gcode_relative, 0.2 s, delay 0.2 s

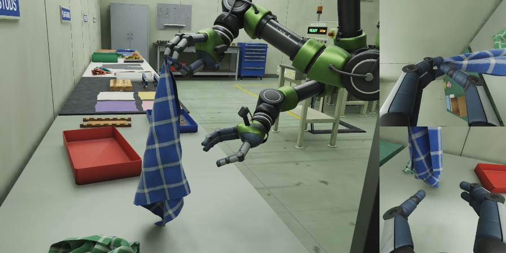R 462 -80 995, 90 10 -43, 20 -96 20, 68, tips 0 -43 146, 12 40 147, -12 44 147. L 594 1 1248, 83 52 -21, -16 -13 -98, 0, tips 0 4 142, 12 -7 145, -12 -1 143. Base. Camera 707 726 1316, -20 -94 -29, -98 20 4

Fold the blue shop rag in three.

T1 G91 G1 X8.1 Y5.7 Z2.2 A0.8 B2.5 C-4.4 S48.2
T1 M100 (thumb) 0.0 -0.2 0.0
T1 M100 (index) 0.0 -4.7 0.0
T1 M100 (middle) 0.0 -0.6 0.0
